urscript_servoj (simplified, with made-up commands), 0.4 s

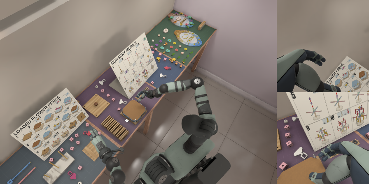R joints 109 35 63 102 41 15 33, 584 -78 124, 17 74 -66, 75 -53 -40, 39, tips 12 14 104, 20 65 105, 5 65 106, -8 34 56. L joints 156 101 83 139 73 15 -54, 421 369 386, 71 0 -71, -71 -1 -71, 63, tips 12 -1 105, 20 -77 105, 5 -77 106, -8 -34 55. Torso joints 672. Base. Camera 29 432 1407, 40 -36 -84, -62 -78 4
right: servoj([1.9024, 0.6165, 1.0967, 1.7830, 0.7080, 0.2623, 0.5724])
right: rq_move(133)
right: set_thumb([0.012, 0.014, 0.104])
right: set_index([0.020, 0.065, 0.105])
right: set_middle([0.005, 0.065, 0.106])
right: set_ring([-0.008, 0.034, 0.056])
left: servoj([2.7288, 1.7691, 1.4467, 2.4277, 1.2656, 0.2626, -0.9504])
left: rq_move(56)
left: set_thumb([0.012, -0.001, 0.105])
left: set_index([0.020, -0.077, 0.105])
left: set_middle([0.005, -0.077, 0.106])
left: set_ring([-0.008, -0.034, 0.055])
set_torso([0.672])
set_base([0.000, 0.000, 0.0000])

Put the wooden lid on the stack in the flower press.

right: servoj([1.8978, 0.6011, 1.0979, 1.7650, 0.7101, 0.2566, 0.5752])
right: rq_move(132)
right: set_middle([0.005, 0.065, 0.105])
left: servoj([2.7211, 1.7762, 1.4333, 2.4129, 1.2472, 0.2683, -0.9731])
left: rq_move(55)
left: set_thumb([0.013, -0.001, 0.105])
left: set_index([0.020, -0.076, 0.105])
left: set_ring([-0.008, -0.034, 0.056])
set_base([0.015, 0.018, 0.0458])
